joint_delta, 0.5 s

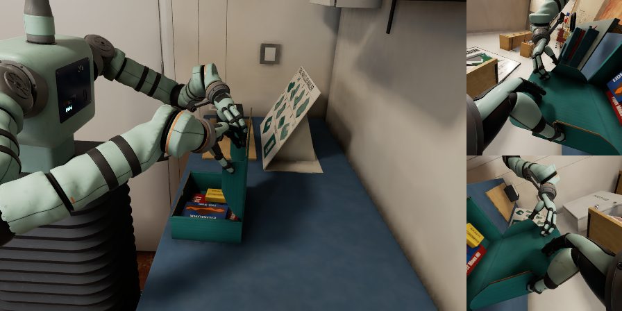R joints 36 67 -21 113 105 -46 -29, 518 -197 1063, 52 27 -81, 24 86 45, 59, tips 10 2 105, 17 74 106, 4 75 105. L joints 57 28 -39 106 63 -59 6, 522 -61 1062, 51 -32 -80, -18 87 -46, 72, tips 11 5 104, 18 -80 106, 4 -79 106. Torso joints 269. Base. Camera 533 -883 1382, -2 91 -42, 100 4 2

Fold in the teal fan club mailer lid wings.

R564563501507571425547514t505493500i500507500m500507500 L562530486549531398559482t502484502i499508501m500503500 B500500500
